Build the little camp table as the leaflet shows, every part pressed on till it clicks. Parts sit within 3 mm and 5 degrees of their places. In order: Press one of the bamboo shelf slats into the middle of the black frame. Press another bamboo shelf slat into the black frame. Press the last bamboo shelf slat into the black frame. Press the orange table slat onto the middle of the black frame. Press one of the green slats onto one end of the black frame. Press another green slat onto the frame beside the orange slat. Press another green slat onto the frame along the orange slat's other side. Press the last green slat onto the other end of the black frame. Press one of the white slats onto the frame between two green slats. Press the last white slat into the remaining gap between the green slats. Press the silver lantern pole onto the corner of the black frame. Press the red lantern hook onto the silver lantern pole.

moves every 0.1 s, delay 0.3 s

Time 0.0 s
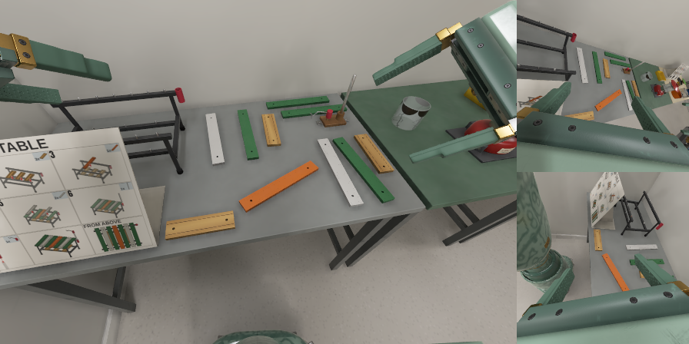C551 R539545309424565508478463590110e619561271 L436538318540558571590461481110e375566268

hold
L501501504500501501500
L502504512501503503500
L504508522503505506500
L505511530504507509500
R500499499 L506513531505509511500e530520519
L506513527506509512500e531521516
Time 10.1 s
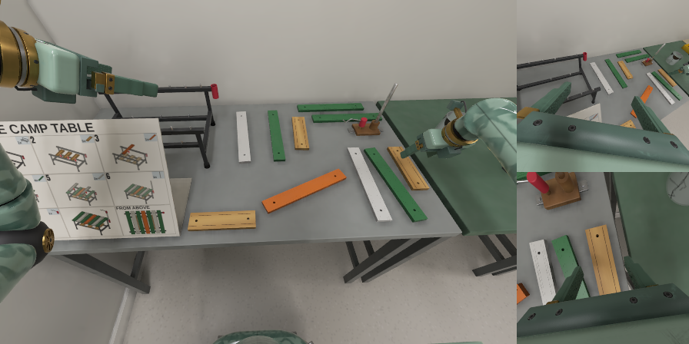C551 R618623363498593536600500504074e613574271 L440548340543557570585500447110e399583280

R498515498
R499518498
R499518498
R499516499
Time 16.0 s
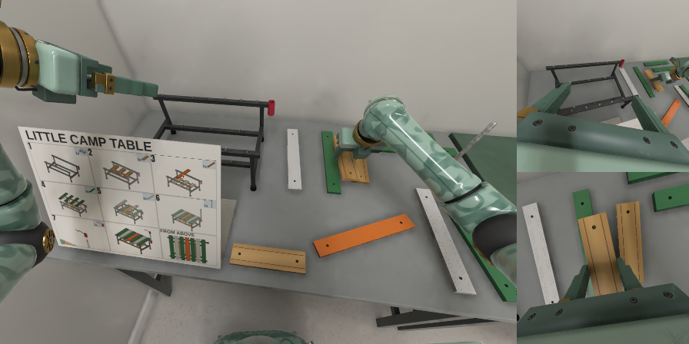C551 R563621362503593536600500493049e597583280 L440548340543557570585500447110e399583280

B518509516
B516508513
B513506511
B510505509
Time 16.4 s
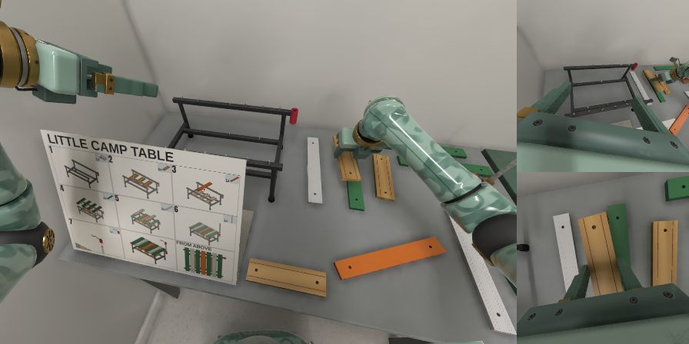C551 R563621362503593536600500493049e597583280 L440548340543557570585500447110e399583280

B507504507
B504502504
hold
hold
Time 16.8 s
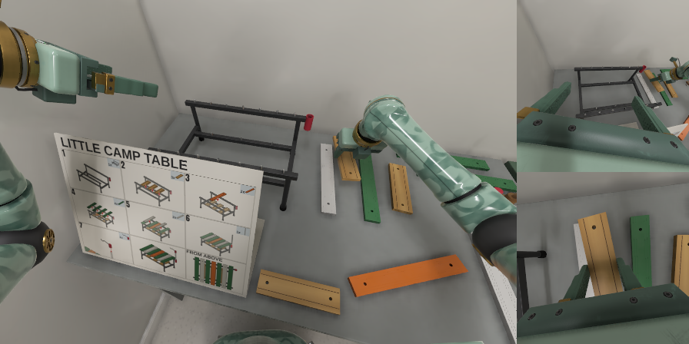C551 R563621362503593536600500493049e596583281 L440548340543557570585500447110e398583280

hold
hold
R496491500500501500500
R493481500500503500500
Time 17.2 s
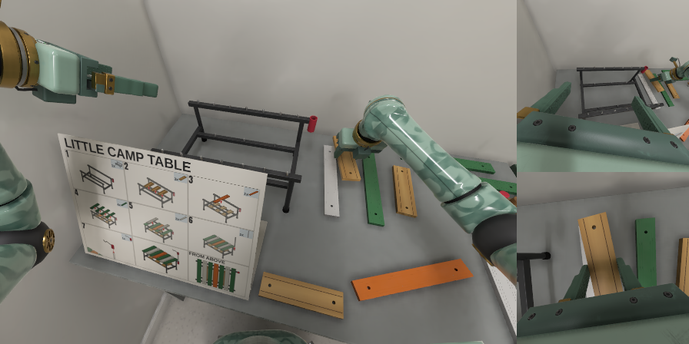C551 R563621362503593536600500493049e596583280 L440548340543557570585500447110e398583280

R487470499500505500500
R482461499500506500500
R476458498500506500500
R472458497500505500500
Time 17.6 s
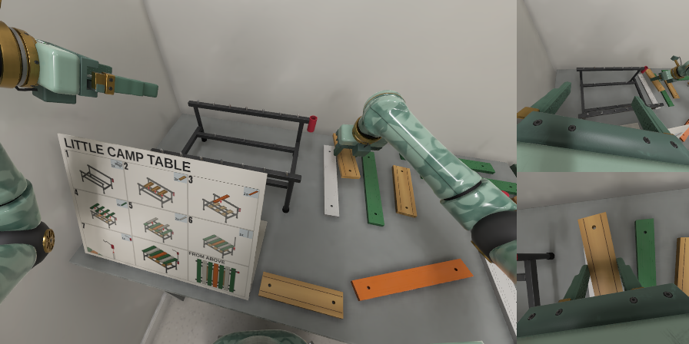C551 R561618362504593536600500491049e596582282 L440548340543557570585500447110e399583280

R467460495499503500500
R464464494499502500500
R459470493e476481521
R455476493
